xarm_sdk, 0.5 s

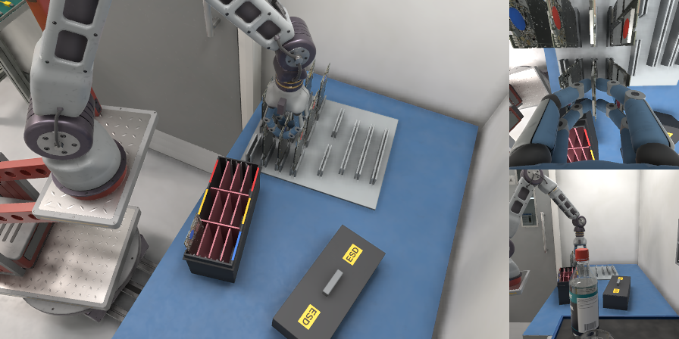R 746 152 155, 0 0 -100, 97 -23 0, 2, tips 18 -9 146, 18 9 147, -18 9 147, -18 -9 147. Base. Camera 763 -469 916, -8 54 -84, 99 14 0
arm.set_servo_cartesian([745.6, 152.0, 155.0, 180.0, 0.1, 76.9])
arm.set_gripper_position(14)
arm.move_thumb(18.4, -9.2, 146.4)
arm.move_index(18.4, 8.8, 146.7)
arm.move_middle(-18.4, 8.6, 146.7)
arm.move_ring(-18.4, -9.0, 146.8)
base.move(0.0, 0.0, 0.0)

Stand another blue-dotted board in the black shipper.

arm.set_servo_cartesian([740.8, 141.5, 228.9, 179.9, 0.1, 76.9])
arm.set_gripper_position(0)
arm.move_thumb(18.4, 4.3, 139.9)
arm.move_index(18.4, -10.7, 136.2)
arm.move_middle(-18.4, -11.8, 136.3)
arm.move_ring(-18.4, 11.5, 136.4)
